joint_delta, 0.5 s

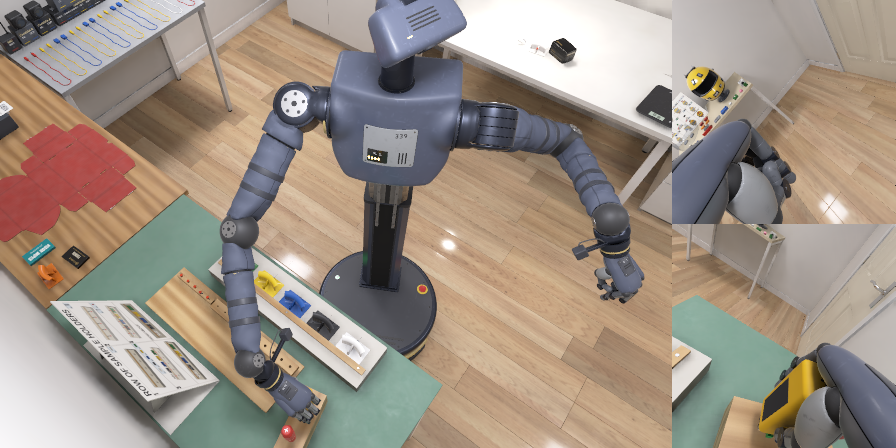R joints 54 23 -72 43 110 -49 -64, 619 -130 159, -9 14 -99, 47 88 8, 34, tips 1 18 123, 21 65 125, 4 69 126, -13 70 122, -28 87 110. L joints -44 42 53 125 40 -75 35, 302 566 343, 0 0 -100, -75 -67 0, 0, tips 21 -44 80, 18 -47 124, 6 -44 74, -10 -40 66, -22 -38 60. Torso joints 941. Base. Camera 897 37 1444, -53 -12 -84, -17 98 -3

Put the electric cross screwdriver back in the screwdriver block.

R500500500500499501500507t500496500i500504500m500504500r500504500l500504499 L500499501500500500500500t501500500i499498501m500500500r500501500l500500500 B500500500
